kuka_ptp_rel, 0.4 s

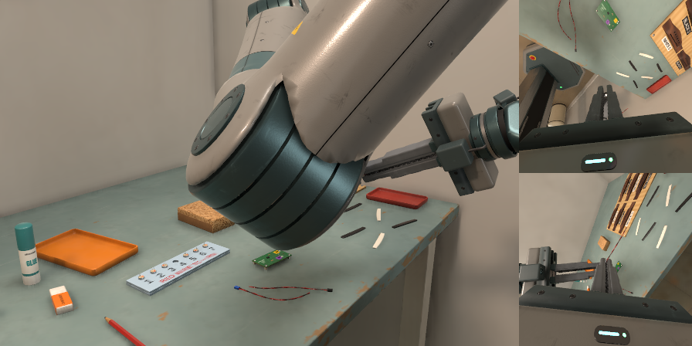R joints 8 -2 -67 105 -31 -55 114, 453 247 969, 74 53 -42, -18 -44 -88, 2. L joints 5 39 -6 117 67 -96 110, 457 281 960, 7 -47 -88, 98 -12 14, 9. Torso joints 902. Camera -168 605 1167, 92 -27 -28, -28 -96 -1

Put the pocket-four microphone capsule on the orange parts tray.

R: PTP_REL {A1 0.49, A2 0.10, A3 -0.56, A4 -0.34, A5 -0.18, A6 -0.13, A7 0.87}
R: GRIP(0.0)
L: GRIP(0.3)
